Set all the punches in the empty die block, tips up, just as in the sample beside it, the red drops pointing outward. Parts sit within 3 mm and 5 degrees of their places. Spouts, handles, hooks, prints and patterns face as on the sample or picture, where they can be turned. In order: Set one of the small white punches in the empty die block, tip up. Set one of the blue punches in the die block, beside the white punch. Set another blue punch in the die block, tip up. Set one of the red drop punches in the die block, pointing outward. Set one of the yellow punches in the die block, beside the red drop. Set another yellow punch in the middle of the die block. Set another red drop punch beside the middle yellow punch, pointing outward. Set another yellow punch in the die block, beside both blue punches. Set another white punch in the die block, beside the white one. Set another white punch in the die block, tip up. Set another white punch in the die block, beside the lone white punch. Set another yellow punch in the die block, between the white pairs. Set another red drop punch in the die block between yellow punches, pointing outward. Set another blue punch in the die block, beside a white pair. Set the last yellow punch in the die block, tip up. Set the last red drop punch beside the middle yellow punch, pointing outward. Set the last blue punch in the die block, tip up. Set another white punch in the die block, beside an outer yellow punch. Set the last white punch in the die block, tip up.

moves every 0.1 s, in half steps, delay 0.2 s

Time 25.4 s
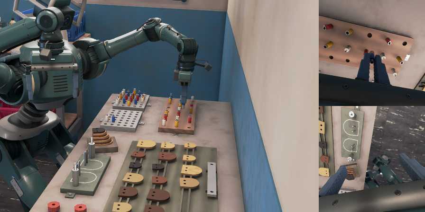C519 R430598546500600499404500471110e364575557 L529632656500600500490500400010e499577725

L398500463
L400500463
L400500463
L399500465e482476468
L401500466e478474463
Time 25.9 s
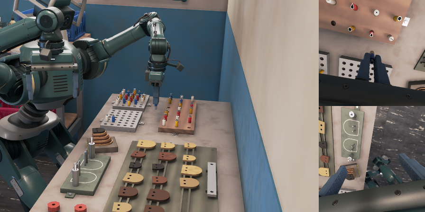C519 R430598547500600499404500471110e364575557 L501632647501600500490500400010e495570722

L415506469
L434516476
L458532485
L475544491
L490544497
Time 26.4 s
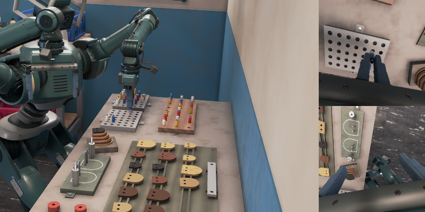C519 R430598547500600499404500471110e364575557 L479635639501600500490500400010e491565712

L498532500
L500518502
hold
hold
hold
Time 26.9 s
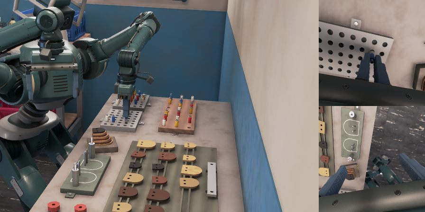C519 R430598547500600499404500471110e364575557 L477643639500600500490500401010e492568709

L500500498
L500502498
L500506500
L500508500
L500508500
L500508500e498498498
L500510500e498498498
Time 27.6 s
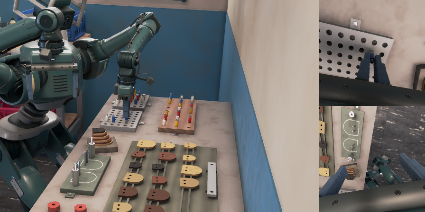C519 R430598547500600499404500471110e364575557 L477644638500600500490500401010e492569709

L500510500e500500498
L500508500
L500508500
L500508500
hold
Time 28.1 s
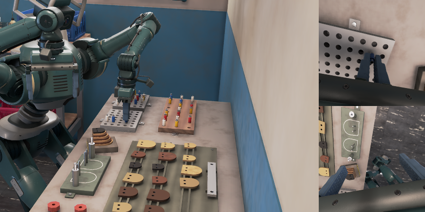C519 R430598547500600499404500471110e364575557 L477647638500600500490500401010e492569708

hold
L500500500
hold
hold
hold
L500500500500500500514
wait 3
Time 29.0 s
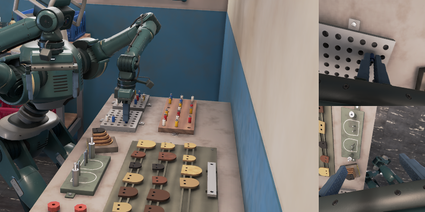C519 R430598547500600499404500471110e364575557 L477647638500600500490500401010e492569708

L500492500
L500474500
L504458500
L512454501
L526460503
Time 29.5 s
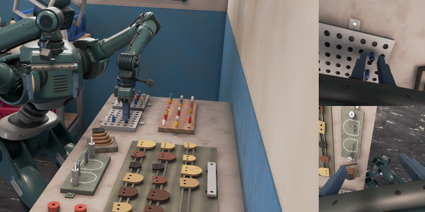C519 R430598546500600499404500471110e364575557 L477645638500600500490500401024e492569708

L548474506
L569486511
L583496512e514514520
L589500513e512516518
L593502514e514520514
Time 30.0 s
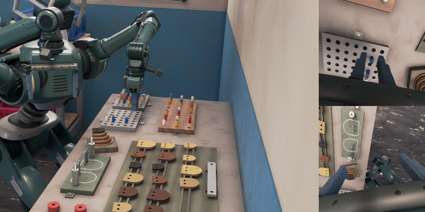C519 R430598547500600499404500471110e364575557 L487636640500600500490500401024e493569713

L595502516e515522510
L593500514e512520503
L593500514e512524499
L593500514e511524493
L589502513e509522489
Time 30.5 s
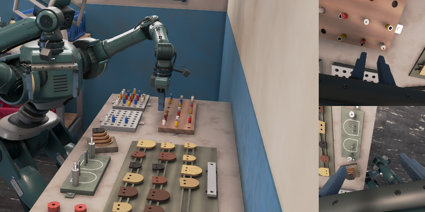C519 R430598547500600499404500471110e364575557 L512636643500600500490500400024e497574716

L579506512e508522485
L565510510
L543512507
L526510503
hold
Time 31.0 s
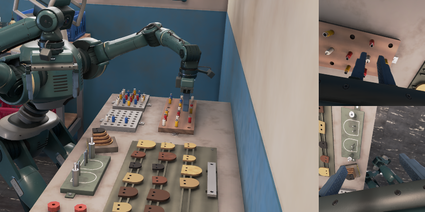C519 R430598547500600499404500471110e364575557 L534637647499600500490500400024e499581713

hold
L500500500
hold
L500506500
L498522500
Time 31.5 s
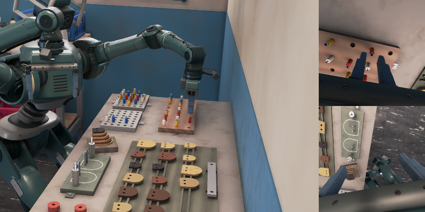C519 R430598547500600499404500471110e364575557 L537639647500600500490500400024e500582712

L498534500
L500536500
L500528500
L500518500
L500510500
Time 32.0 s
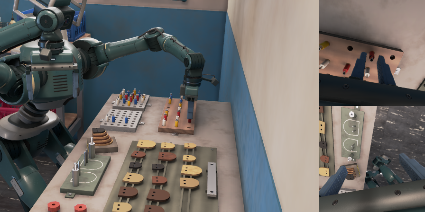C519 R430598547500600499404500471110e364575557 L537645647500600500490500400024e501585712

hold
hold
L498500500500500500483
hold
hold
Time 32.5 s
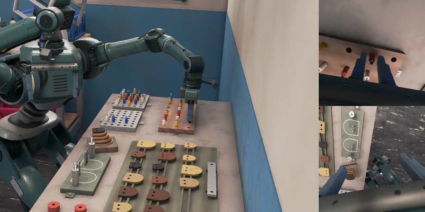C519 R430598547500600499404500471110e364575557 L537647647500600500490500400024e501586712

hold
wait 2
L500494500
L500480500
L498462500e492480499
L492448499e488470501
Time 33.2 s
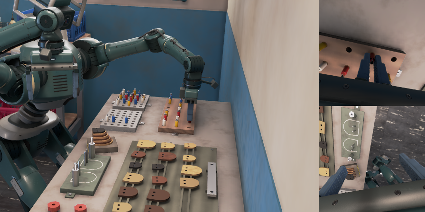C519 R430598547500600499404500471110e364575557 L537647647500600500490500400010e501586712

L480444500
L460450501
L439464505
L419482506
L406494507e488470535
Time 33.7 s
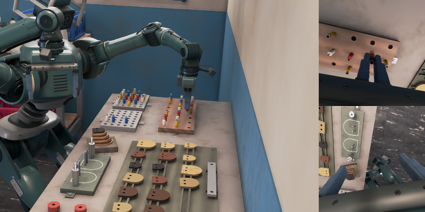C519 R430598546500600499404500471110e364575557 L531633647500600500490500400010e498577716

L403500506e484470528
L403500504e485474522
L403500504e486478516
L403500506e486478512
L403500506e485478506
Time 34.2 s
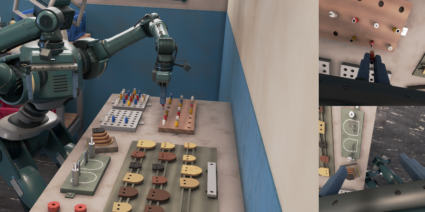C519 R430598546500600500404500471110e364575557 L508632649501600500490500400010e496571722

L409502505e486478500
L423510505e489484495
L441520503
L464536502
L482544502500500502500
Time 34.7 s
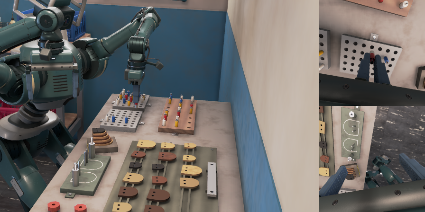C519 R430598547500600499404500471110e364575557 L483633651501600500490500400010e492565723

L494540501
L498528500
L500514498
hold
hold
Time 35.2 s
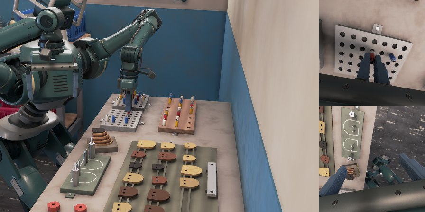C519 R430598547500600499404500471110e364575557 L478643651500600500490500400010e493567721

hold
L500500502
L500504502
L500506500
L500508500
L500508500
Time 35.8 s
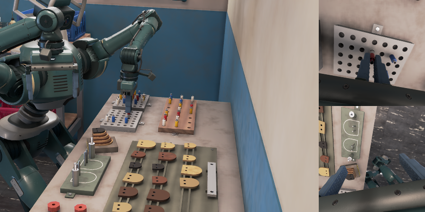C519 R430598547500600499404500471110e364575557 L478644651500600500490500400010e494568721

L500510500
L500510500
L500508500
L500508500
L500508500
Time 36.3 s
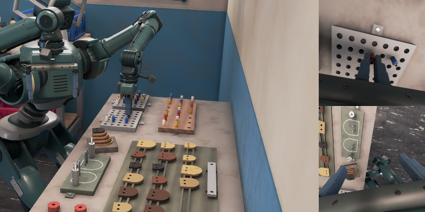C519 R430598547500600499404500471110e364575557 L478646651500600500490500400010e494569720

L500506500
hold
hold
L500502502500500500514
hold
hold
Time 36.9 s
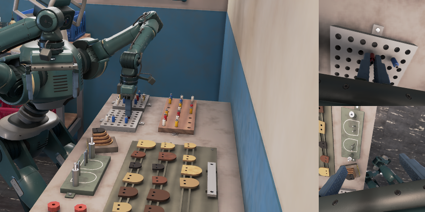C519 R430598547500600499404500471110e364575557 L478647651500600500490500400010e494569720

hold
L500492498e494490499
L500472498
L502456500
L510452503
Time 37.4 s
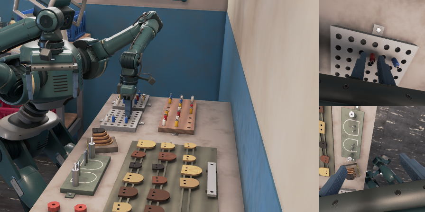C519 R430598547500600499404500471110e364575557 L478647651500600500490500400024e494569720

L523460507
L545472514
L562486520
L576498523
L584502524e508516529
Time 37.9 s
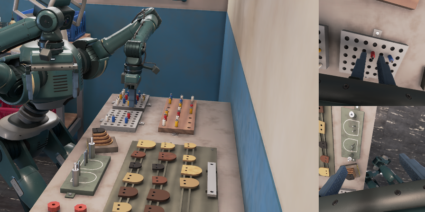C519 R430598546500600499404500471110e364575557 L483636652500600500490500400024e493567725

L585502527
L581502526
L574506523
L560508520
L541512513
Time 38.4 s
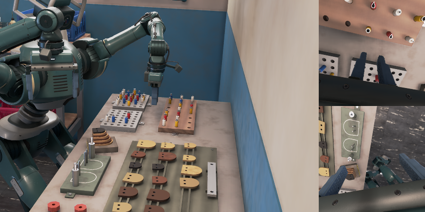C519 R430598547500600499404500471110e364575557 L505636659500600500490500400024e496572732

L523510507
L510506501
hold
hold
L498516500
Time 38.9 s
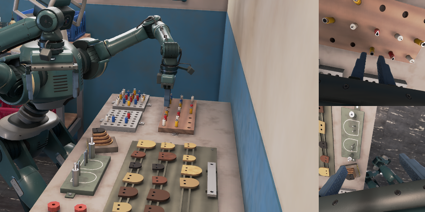C519 R430598547500600499404500471110e364575557 L515639662500600500490500400024e498575734

L498532500
L498538500e504508497
L500532500
L500520500
L500512500
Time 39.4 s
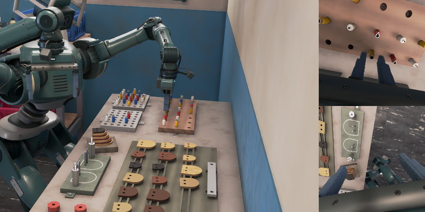C519 R430598547500600499404500471110e364575557 L515644662500600500490500400024e499577734

hold
hold
L500500500500500500483
hold
hold
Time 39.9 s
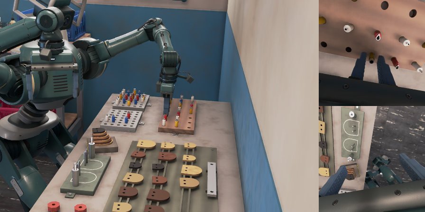C519 R430598547500600499404500471110e364575557 L515647662500600500490500400024e499578733

hold
hold
hold
L500496500
L500484500
L500468500
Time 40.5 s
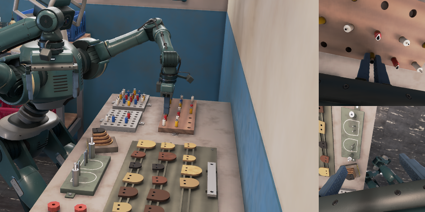C519 R430598547500600499404500471110e364575557 L515647662500600500490500400010e499578733

L494452497
L487444494
L471448488e485470494
L458458483
L440476477
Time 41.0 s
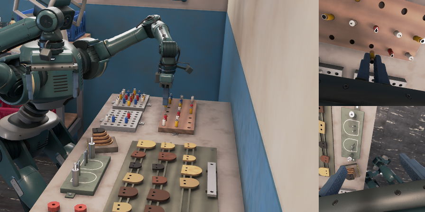C519 R430598547500600499404500471110e364575557 L513636661500600500490500400010e498575734

L427494471
L421502468
L423502470
L435506474e490482470
L448514479e491486473
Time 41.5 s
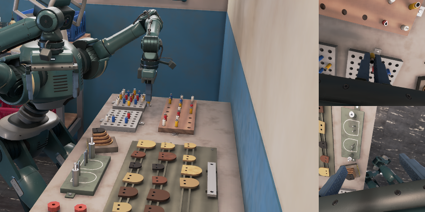C519 R430598546500600499404500471110e364575557 L492632653500600500490500400010e494568727

L465532488
L481546494
L492544497
L498532500
L500518500
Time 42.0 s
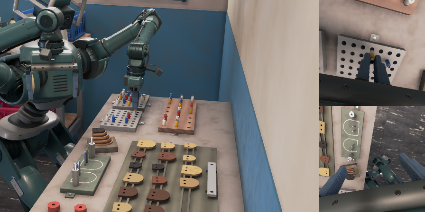C519 R430598547500600499404500471110e364575557 L484640650500600500490500400010e493567722

hold
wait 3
L500502500
L500506500
L500508500
L500508500
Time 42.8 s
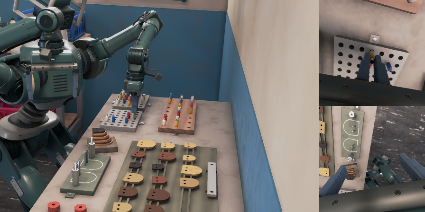C519 R430598547500600499404500471110e364575557 L484643650500600500490500400010e495569721

L500508500
L500510500
L500510500
L500508500
L500508500
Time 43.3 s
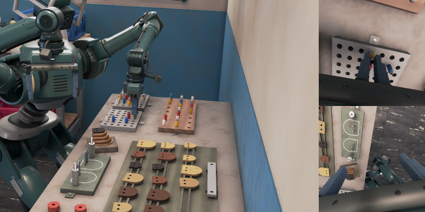C519 R430598547500600499404500471110e364575557 L484646650500600500490500400010e495570721

L500506500
hold
hold
L500502500500500500514
hold
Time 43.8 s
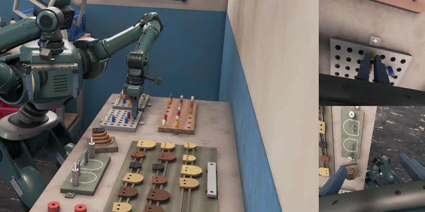C519 R430598547500600499404500471110e364575557 L484647650500600500490500400010e495571721

hold
hold
L500488500
L500468500e489484507
L506454503e486480512
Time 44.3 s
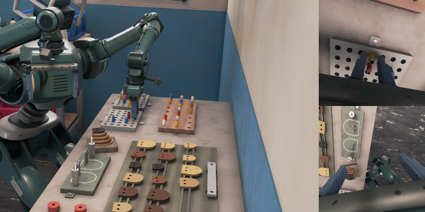C519 R430598547500600499404500471110e364575557 L484648650500600500490500400024e496571721

L513452506
L533462512
L558478523
L579490532
L594498540
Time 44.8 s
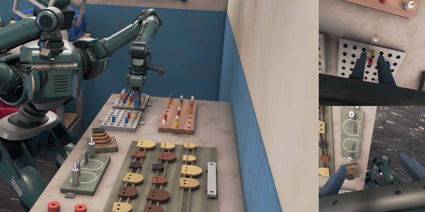C519 R430598546500600499404500471110e364575557 L487637652500600500490500400024e494568725

L602500543e510520535
L602502543e506518529
L602502541e509522521
L604502543e510522515
L598502540500500498500
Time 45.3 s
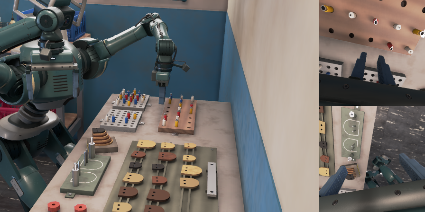C519 R430598547500600499404500471110e364575557 L512636662499600500490500400024e497573734

L586506535
L567510526
L544512518
L523510509
hold
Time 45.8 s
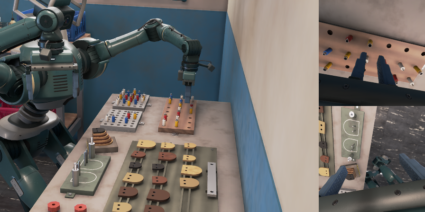C519 R430598547500600499404500471110e364575557 L537637671500600500490500400024e500579736

hold
hold
hold
L500516500
L498532500
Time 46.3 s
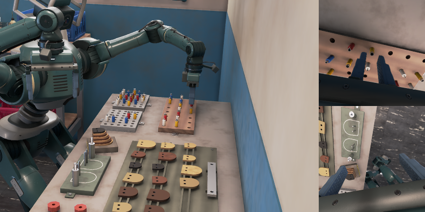C519 R430598547500600499404500471110e364575557 L540639673500600500490500400024e500581736

L498536500
L500532500e502506500
L500520500
L500510500
L500504500
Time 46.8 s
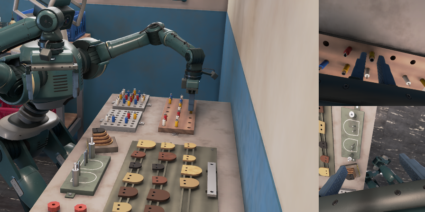C519 R430598547500600499404500471110e364575557 L540646673500600500490500400024e501583736

hold
L500502500500500500483
hold
L500500500
hold
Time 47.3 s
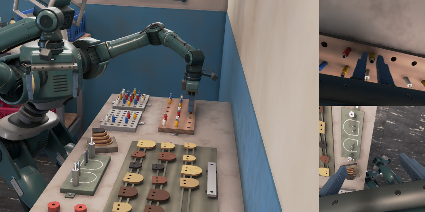C519 R430598547500600499404500471110e364575557 L540647672500600500490500400016e501583736

L500496500
L500484500
L500468500
L494452497
L485442494
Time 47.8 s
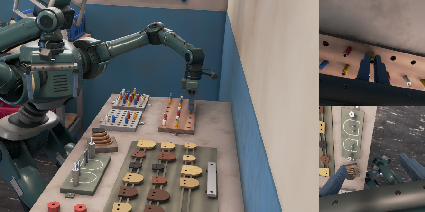C519 R430598547500600499404500471110e364575557 L540645673500600500490500400010e501583736

L465446490
L446458481e485472504
L427478475e485472504
L413494471e488476502
L407500470e488480501
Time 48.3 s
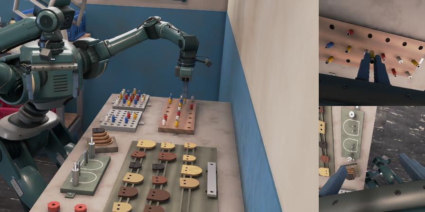C519 R430598547500600499404500471110e364575557 L531632670501600500490500400010e498577737

L405500470e489480495
L405500468e489480489
L405500470e490478483
L405500470e489478476
L405500470e490478470
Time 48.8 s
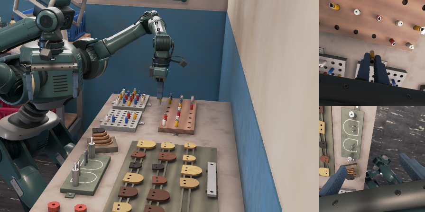C519 R430598547500600499404500471110e364575557 L505632662501600500490500400010e495571736

L407500468500500502500e488476464
L409502469e485476460
L421508474e487482462
L438516480
L459530487
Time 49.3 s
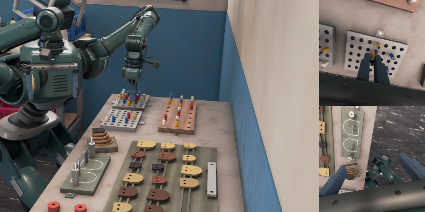C519 R430598546500600499404500471110e364575557 L480633654500600500490500400010e491564727

L477544493
L490544497
L498532500
L500516500
L500506500
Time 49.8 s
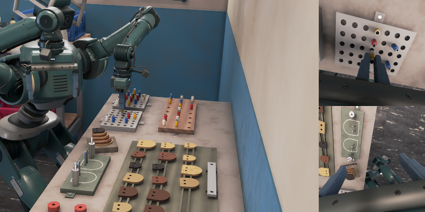C519 R430598547500600499404500471110e364575557 L472642651500600500490500400010e491564720

hold
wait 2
L502500502
L502504502
L500506502
L500508500
